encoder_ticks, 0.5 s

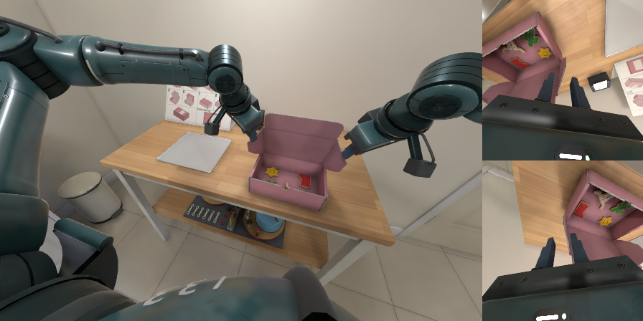R joints 108 43 -92 113 79 -80 37, 504 -138 205, 51 7 -86, -50 84 -23, 30. L joints 121 42 -108 112 86 -68 32, 507 136 203, 49 -10 -87, 57 79 23, 30. Torso joints 308. Base. Head 19 40. Camera 110 27 445, 73 24 -64, 32 -95 0
3276,2540,998,3332,2942,1139,2472,30,3420,2522,820,3318,3029,1269,2417,30,308,0,0,2048,2259,2504

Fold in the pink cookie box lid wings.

3235,2520,978,3305,2898,1166,2481,30,3368,2501,806,3277,2998,1305,2383,30,308,0,0,2048,2259,2504
